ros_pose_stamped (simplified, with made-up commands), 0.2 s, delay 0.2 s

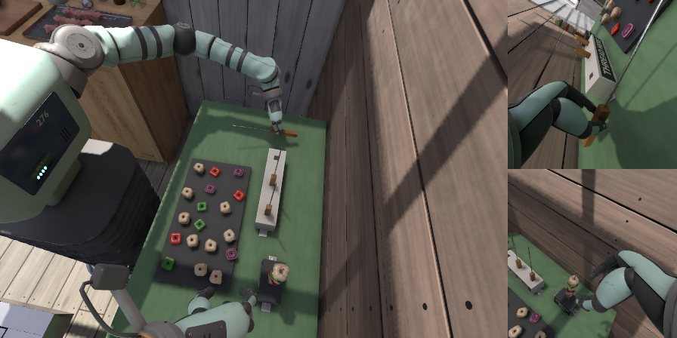R 545 -210 374, -8 41 -91, 98 18 0, 19, tips 13 17 104, 13 62 105, 5 36 62. L 593 351 60, 30 -6 -95, -30 94 -15, 4, tips 13 -27 104, 15 -50 105, 6 -38 53. Base. Camera 566 -229 751, -4 51 -86, 98 17 6
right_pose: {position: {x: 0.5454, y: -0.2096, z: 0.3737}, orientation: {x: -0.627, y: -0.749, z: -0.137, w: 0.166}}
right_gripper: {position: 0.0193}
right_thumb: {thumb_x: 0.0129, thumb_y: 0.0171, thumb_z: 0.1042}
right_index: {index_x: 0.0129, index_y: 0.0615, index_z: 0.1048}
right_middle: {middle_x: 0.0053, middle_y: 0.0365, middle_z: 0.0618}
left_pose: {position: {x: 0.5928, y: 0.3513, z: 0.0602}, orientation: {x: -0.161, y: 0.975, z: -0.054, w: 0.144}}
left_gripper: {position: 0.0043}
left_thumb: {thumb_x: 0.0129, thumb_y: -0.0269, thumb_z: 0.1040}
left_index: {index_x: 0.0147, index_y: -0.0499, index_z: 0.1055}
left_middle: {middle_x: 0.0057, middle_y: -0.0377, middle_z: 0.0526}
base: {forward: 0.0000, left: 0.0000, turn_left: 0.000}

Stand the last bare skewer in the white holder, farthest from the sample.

right_pose: {position: {x: 0.5456, y: -0.2095, z: 0.3736}, orientation: {x: -0.627, y: -0.749, z: -0.137, w: 0.166}}
right_gripper: {position: 0.0195}
right_thumb: {thumb_x: 0.0130, thumb_y: 0.0169, thumb_z: 0.1042}
right_index: {index_x: 0.0130, index_y: 0.0611, index_z: 0.1048}
right_middle: {middle_x: 0.0053, middle_y: 0.0364, middle_z: 0.0611}
left_pose: {position: {x: 0.5931, y: 0.3400, z: 0.0880}, orientation: {x: -0.261, y: 0.955, z: -0.127, w: 0.065}}
left_gripper: {position: 0.0000}
left_thumb: {thumb_x: 0.0148, thumb_y: -0.0424, thumb_z: 0.0990}
left_index: {index_x: 0.0161, index_y: -0.0347, index_z: 0.0997}
left_middle: {middle_x: 0.0057, middle_y: -0.0377, middle_z: 0.0525}
base: {forward: 0.0000, left: -0.0001, turn_left: 0.000}
